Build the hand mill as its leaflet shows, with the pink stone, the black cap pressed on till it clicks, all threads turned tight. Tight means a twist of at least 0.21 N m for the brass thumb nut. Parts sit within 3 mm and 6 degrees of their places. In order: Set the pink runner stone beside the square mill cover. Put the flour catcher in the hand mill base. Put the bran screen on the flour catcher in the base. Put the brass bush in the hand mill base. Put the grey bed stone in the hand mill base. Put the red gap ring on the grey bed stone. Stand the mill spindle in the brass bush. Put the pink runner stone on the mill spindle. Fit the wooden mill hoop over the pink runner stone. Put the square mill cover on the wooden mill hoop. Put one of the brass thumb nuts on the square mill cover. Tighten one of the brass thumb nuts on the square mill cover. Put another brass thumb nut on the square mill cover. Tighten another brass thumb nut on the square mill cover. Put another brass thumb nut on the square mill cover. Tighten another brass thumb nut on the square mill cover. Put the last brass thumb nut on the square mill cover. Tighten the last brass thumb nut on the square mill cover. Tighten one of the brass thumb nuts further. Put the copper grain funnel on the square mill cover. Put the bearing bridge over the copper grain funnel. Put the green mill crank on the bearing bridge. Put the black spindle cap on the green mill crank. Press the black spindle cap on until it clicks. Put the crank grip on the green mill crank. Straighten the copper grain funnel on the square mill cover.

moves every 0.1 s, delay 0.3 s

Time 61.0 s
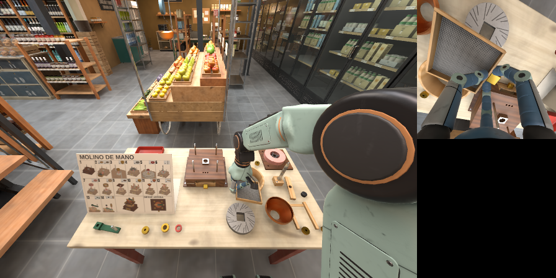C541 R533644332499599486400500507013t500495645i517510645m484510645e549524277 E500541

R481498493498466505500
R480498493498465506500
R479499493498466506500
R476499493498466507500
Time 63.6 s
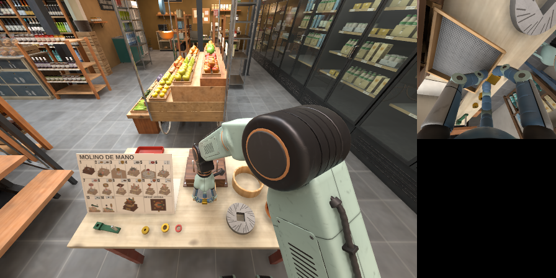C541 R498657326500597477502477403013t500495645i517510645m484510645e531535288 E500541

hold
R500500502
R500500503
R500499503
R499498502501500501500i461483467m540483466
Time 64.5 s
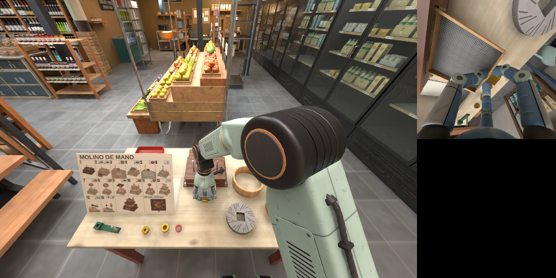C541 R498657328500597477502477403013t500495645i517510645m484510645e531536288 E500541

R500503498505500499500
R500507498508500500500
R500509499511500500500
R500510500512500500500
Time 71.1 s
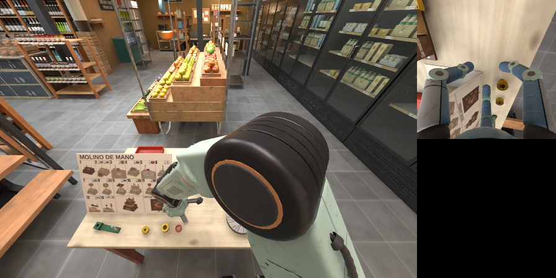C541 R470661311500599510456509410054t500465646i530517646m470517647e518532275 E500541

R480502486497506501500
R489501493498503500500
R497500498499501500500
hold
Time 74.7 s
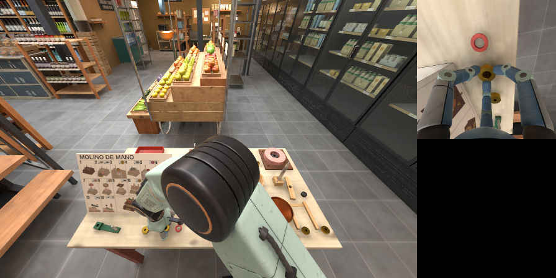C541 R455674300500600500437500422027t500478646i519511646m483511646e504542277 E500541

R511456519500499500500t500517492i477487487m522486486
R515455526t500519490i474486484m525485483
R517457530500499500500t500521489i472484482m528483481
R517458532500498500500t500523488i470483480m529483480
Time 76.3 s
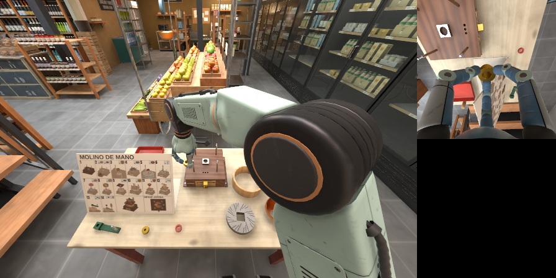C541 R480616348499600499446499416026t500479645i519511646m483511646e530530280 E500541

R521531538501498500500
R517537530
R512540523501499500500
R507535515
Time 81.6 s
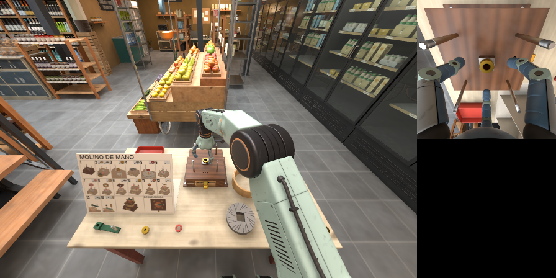C541 R497644380498600499451499413097t500442647i549528648m452528647e530555304 E500541

R524486460t500498500m498501500
R528497455499502499500
R529501453500502499500
R528505455500502499500t500501500
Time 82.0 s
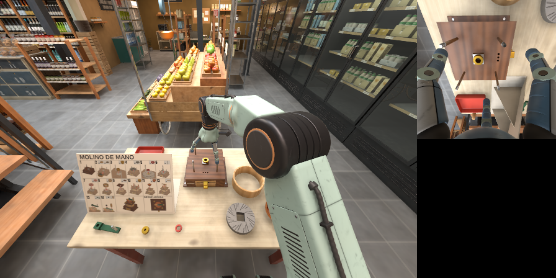C541 R502628371498600499450498413142t500418647i571541646m429541646e534542296 E500541

R528511455t500501500
R526518457499502499500
R524525459
R524529461499502499500
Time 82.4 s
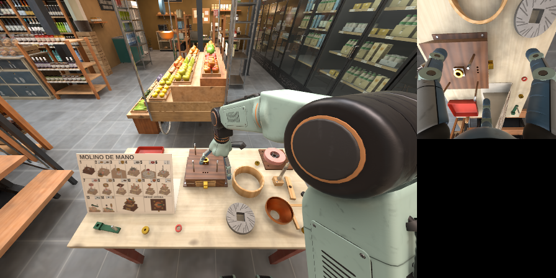C541 R515629351499600500448500415142t500418647i571541646m429541646e543527281 E500541

R524529462
R524529462500501500500
R524529461500502500500
R521531464
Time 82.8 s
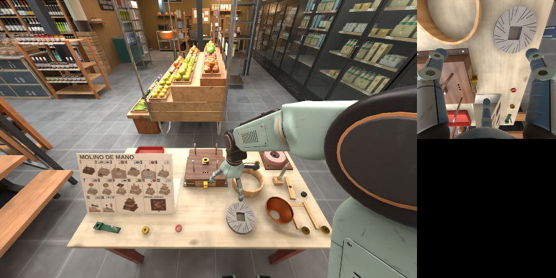C541 R527640333499600500446499416142t500418647i571541646m429541646e548521272 E500541

R518533471500501499500
R513533479
R507527488
R503518494
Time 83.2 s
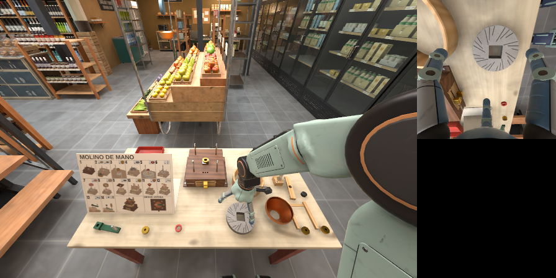C541 R537654318499600500444500417142t500418647i571541646m429541646e550519269 E500541

hold
R500501500
hold
hold
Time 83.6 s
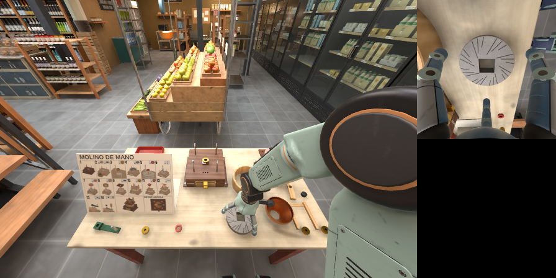C541 R540664313500600500444500417142t500418647i571541646m429541647e550523275 E500541

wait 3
R500508500t500503501i495497502m504497502
R500516500t500512503i484490505m516490505
R500520500t500505502i493496503m507496503
R500520500t500514503i482490504m518490504
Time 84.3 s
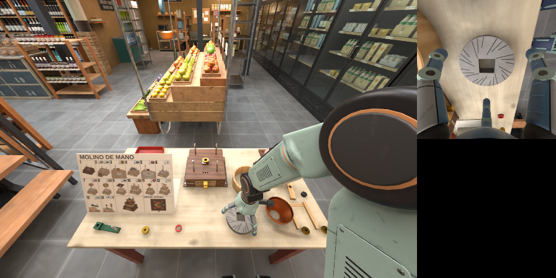C541 R540664313500600500444500417142t500418647i571541646m429541647e550523276 E500541

R500516500t500500499i501501499m499501499
R500512500t500500499i499499500m502499500
R500507500t500499499i496498500m503498500
Rt500505500i493496500m508496500
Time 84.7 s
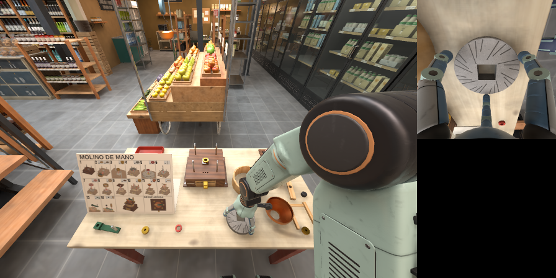C541 R540672313500600500444500417128t500427649i562535650m438535650e548527283 E500541

Rt500504500i494497500m506497500
Rt500501500i497499500m503498500
Rt500503500i494497501m506497501
Rt500509501i486493502m513492502
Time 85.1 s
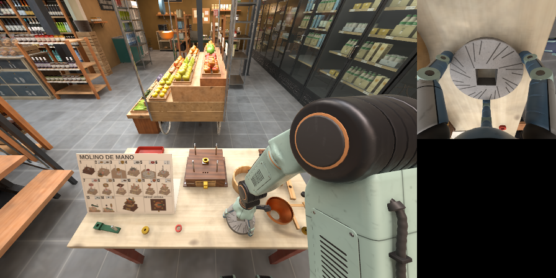C541 R539675312500600500444500417127t500428648i562535649m438536649e548530285 E500541

Rt500511502i483491502m517490502
Rt500513501i482490501m518490501
Rt500513501i481489501m519489501
Rt500514501i479489502m521488502
Rt500515502i478488502m522487502
Rt500516502i476487502m524487502
Rt500517502i475486502m525486502
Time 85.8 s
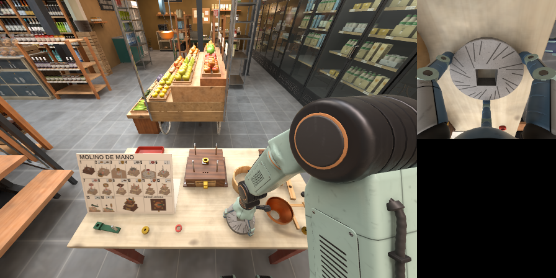C541 R540675313500600500444500417125t500430648i561535648m439535648e548530286 E500541

Rt500518501i473486501m526485501
R500498501t500519501i472485501m528484501
Rt500520501i471484501m529484501
R500498500t500521502i469483501m531483501
Rt500522501i468482500m532482500
Rt500523501i467481500m534482500
R500492500t500524501i465481500m535481500
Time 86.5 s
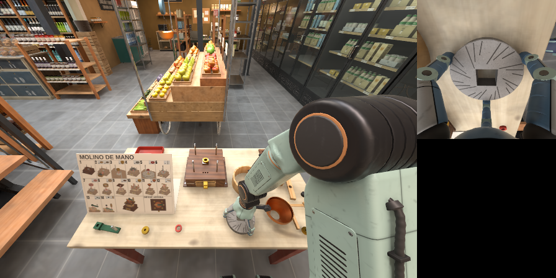C541 R540675313500600500444500417124t500430648i561535648m439535648e548530286 E500541

R499481500t500525501i464480499m536480499
R498467502t500526501i463479499m538479499
R497456504t500527501i461479499m539479499
R494449511t500528501i460478498m540478498
R489451518t500529500i459477497m541477497
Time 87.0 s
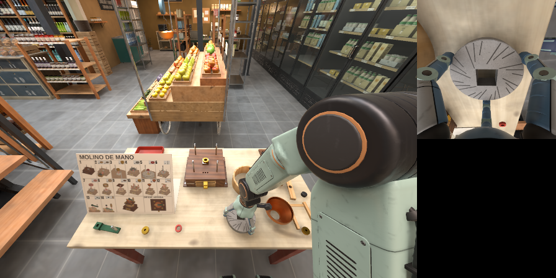C541 R539670313500600500444500417124t500431648i561535648m439535648e548527283 E500541

R484456525499499500500t500530500i457477497m543477497
R481461531t500531500i456476496m544476496
R480463534500498500500t500532500i455475496m545476496
R481465533t500533499i453475495m547475495
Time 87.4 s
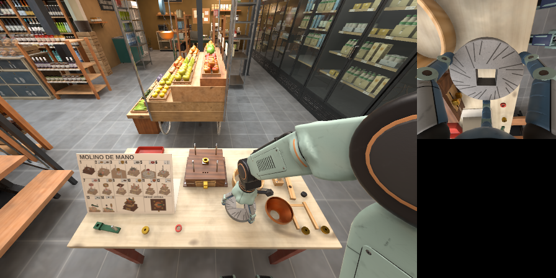C541 R536650319500600500444500417123t500431648i561535648m440535648e551519268 E500541

R480466533501499501500t500534500i452474495m548474495
R479468535501498501500
R477475538
R475484541500498500500t500533500i454475496m546475496
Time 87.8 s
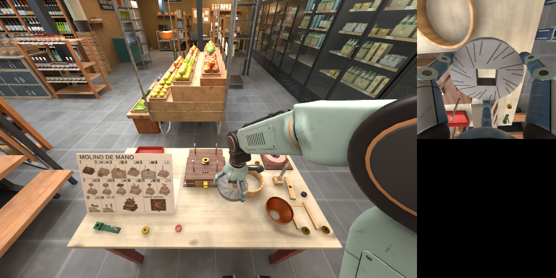C541 R527635333500600500446500416123t500431648i560535648m440535648e549518267 E500541

R474492542500498500500t500532500i455475496m545476496
R473496543501498501500m546476496
R474498544501498501500t500531500
R474498544501498500500
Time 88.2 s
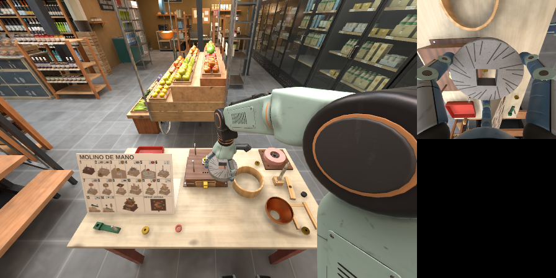C541 R516626350500600499448500414123t500431648i560535648m440535648e545523275 E500541

R474503543501498500500
R475510541
R481521531501499501500
R490532517i455476496m545476496
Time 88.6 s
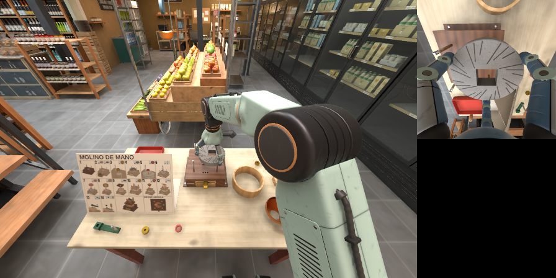C541 R504626369500600499451500413123t500431648i560535648m440535648e537536290 E500541

R497534506
R500528501
R501516500
hold
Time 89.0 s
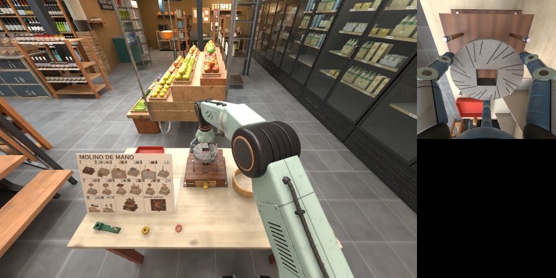C541 R497638380500600499452499412123t500431648i560535648m440535648e531551302 E500541

R500498499
hold
hold
hold
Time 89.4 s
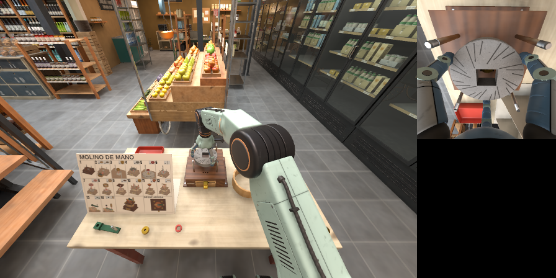C541 R497645380500600500452500412123t500431648i560535648m440535648e530554304 E500541

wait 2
R501505499t500530500m545477496
R501512499
R501512499
R500508500
R500504500
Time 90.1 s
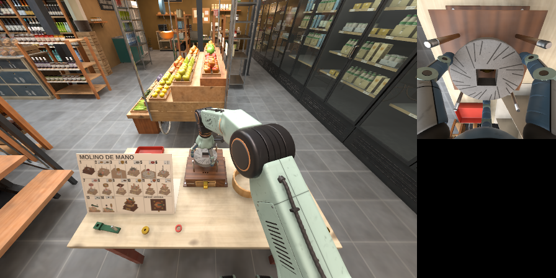C541 R497646380500600500452500412123t500431648i560535648m440535648e530554304 E500541

hold
hold
hold
R500498499
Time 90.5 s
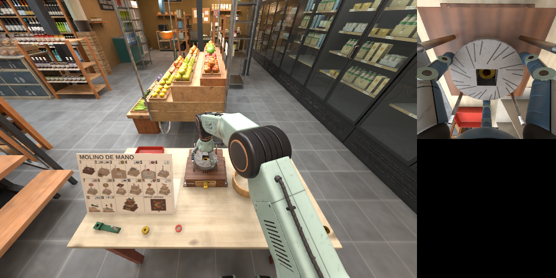C541 R497651380500600500452500412123t500431648i560535648m440535648e530556305 E500541

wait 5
R501498499
hold
hold
hold
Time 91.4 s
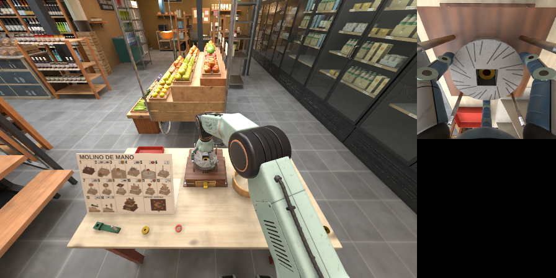C541 R497651380500600500452500412123t500431648i560535648m440535648e529556305 E500541

R499497500
hold
Rm546478496
hold
hold
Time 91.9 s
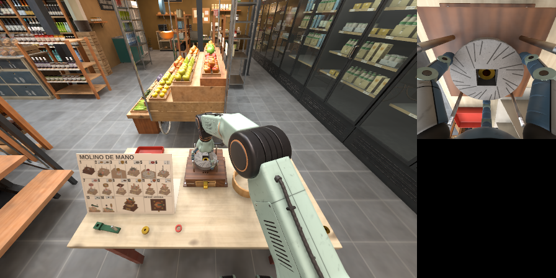C541 R497651380500600500452500412123t500431648i560535648m440535648e529556305 E500541

R500501500
R500503500
R501502500
hold
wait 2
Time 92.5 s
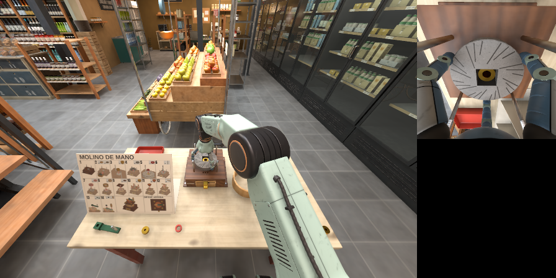C541 R497653380500600500452500412123t500431648i561535648m440536648e529557305 E500541

R500499500
R500502500
R500503500
R500503499
Ri455477496
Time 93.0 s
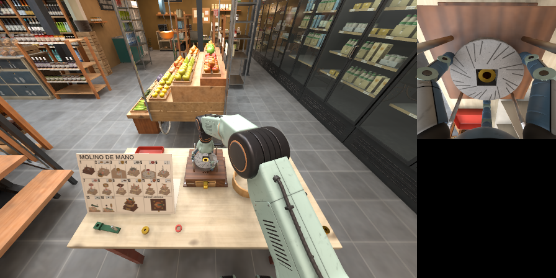C541 R497654380500600500452500412123t500431648i561535648m440536648e529557305 E500541

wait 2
R500501500t500522500i458479498m542479498
Rt500514502i473487502m527487502
Rt500503503i491496504m509495504
Rt500493501i506504501m495502501
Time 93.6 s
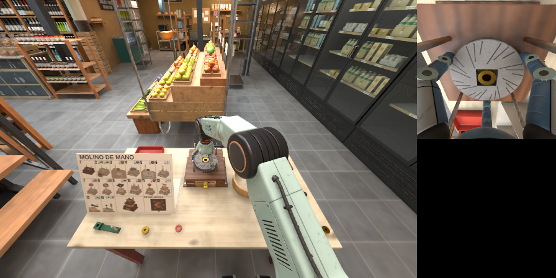C541 R497655380500600500452500412123t500431648i561535648m440536648e529558306 E500541

Rt500489499i510505499m492504499
Rt500490498m491505498
Rt500495499
Rt500497499i502501499m496502499
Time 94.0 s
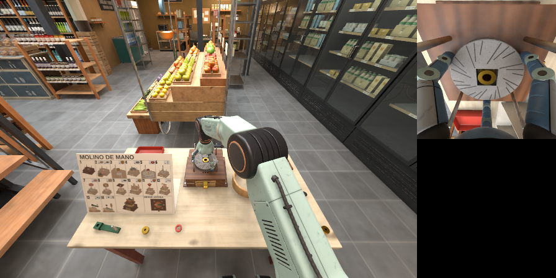C541 R497655380500600500452500412128t500429649i563536649m438536649e529558306 E500541

hold
R500493500t500512500i490495500m510494500
R500481500i490494500
R500468500t500511499i491495499
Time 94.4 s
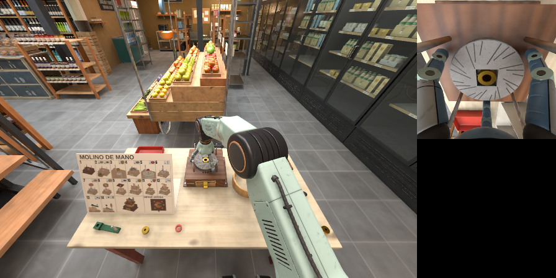C541 R497656380500600500452500412142t500419647i571541647m430541647e529558306 E500541

R500457500t500506499i492495499m508495499
R501452495t500505499i491495499m508495499
R502453487500499500500t500505500i490494500m509495499
R503465473500498500500t500506500i490494500m510494500
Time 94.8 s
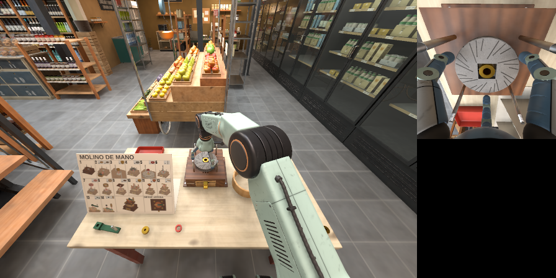C541 R497648380499600500452500412124t500431647i561535647m439535647e530555304 E500541

R503482458500497500500t500507500i489494500m511494500
R502495449499495500500t500508500i490494500m511494500
R500502448499494499500t500508500i489494497m510494498
R496507448499494499500t500508500i489494493m510494494
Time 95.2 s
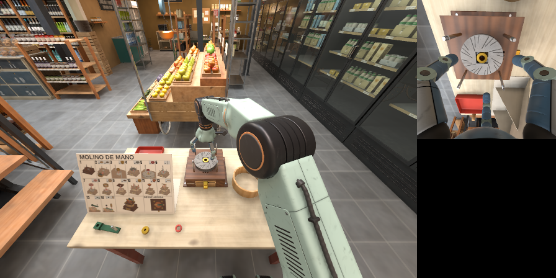C541 R498629374499600501453501412104t500437646i550529647m449529646e533543296 E500541

R492512450499494500500t500508500i490494490m510494490
R489519454499493500500t500508500i495497494m505497494
R487526457499493500500t500512494i496498494m504497494
R484531460499494500500t500512492i497499496m503498496
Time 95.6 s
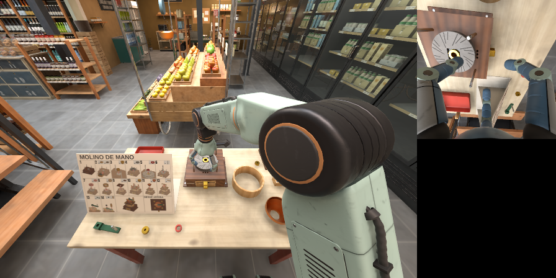C541 R498629351500600501460501408077t500447646i537521644m462522644e536529282 E500541

R482532463499494500500t500511489m503498496
R480532464499494500500t500505494
R478532464500494500500t500502496
R476532466500495500500t500501498
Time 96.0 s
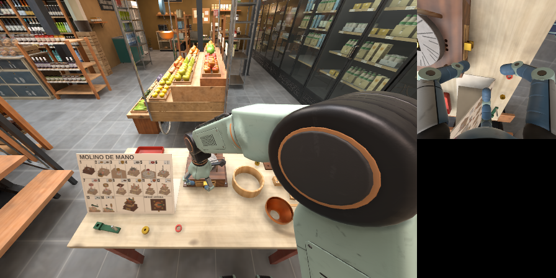C541 R493640332500600501470500405056t500460642i529517635m470517636e535525275 E500541

R474532468499496500500t500503501i495497498m505497498
R472530470499496501500t500499502i500499500m500501500
R472528472500496501500t500501500i500499500m501500500
R475524476t500500498i503501501m498501501
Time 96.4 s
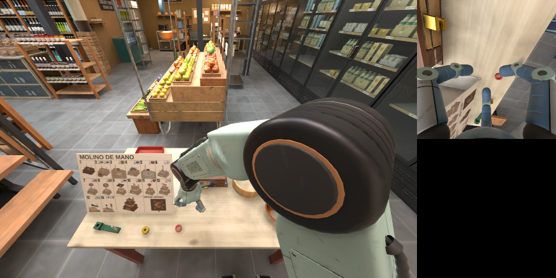C541 R484654316501600500478501402051t500466635i528517634m472516634e527528276 E500541

R481518483500498500500
R488511490i501501500
R495504496
hold
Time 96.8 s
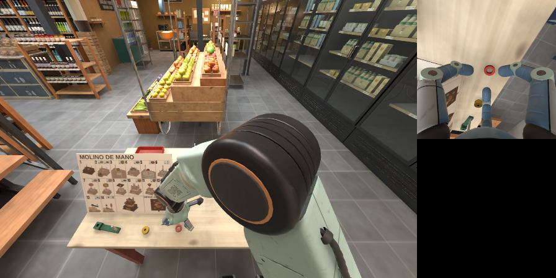C541 R472666304500600500483500401048t500467635i527515633m473516633e517533277 E500541

R500500500
hold
hold
hold
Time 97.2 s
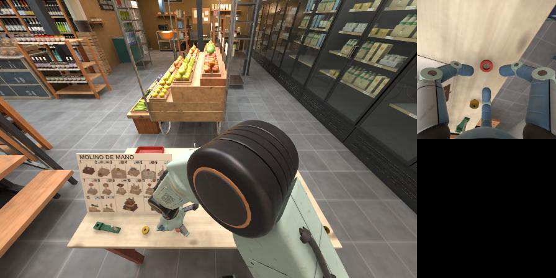C541 R469669301501600500485500401049t500467634i528516634m472516634e513535276 E500541

hold
R500508501t500505499i496498499m504498499
R500517501
R500522500t500504499i496498499
R501521500500500501500
R501517500t500502500i500499500
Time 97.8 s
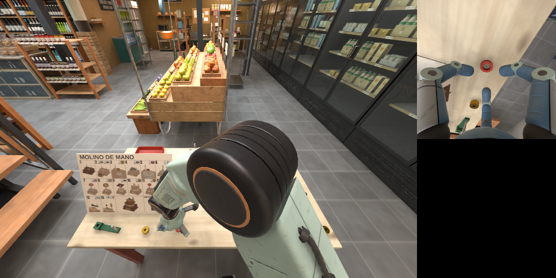C541 R469671301500600500484500401048t500468634i528516633m473516634e513536277 E500541

R500511500i499499500m501499500
R500506499t500501500
hold
hold
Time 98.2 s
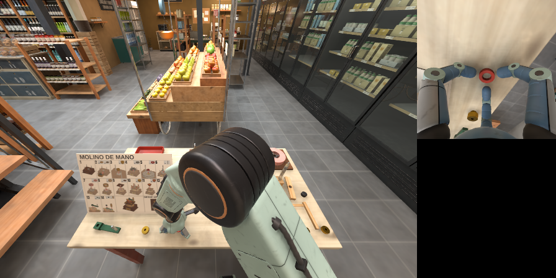C541 R469679301500600500484500401040t500472633i524514633m476514633e509541280 E500541

hold
Rt500504500i496498500m505498500
hold
Rt500504500i496498500
Rt500503500i496498500m504497500
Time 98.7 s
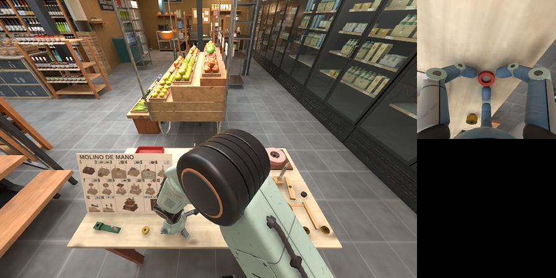C541 R469681301500600500485500401038t500473633i524513632m477513633e508542281 E500541

Rt500503500i496498500m504497500
Rt500501500i498499500m500499500
Rt500500498i498499498m502499498
Rt500502497i495497496m505497496
Rt500504497i493496496m508496495
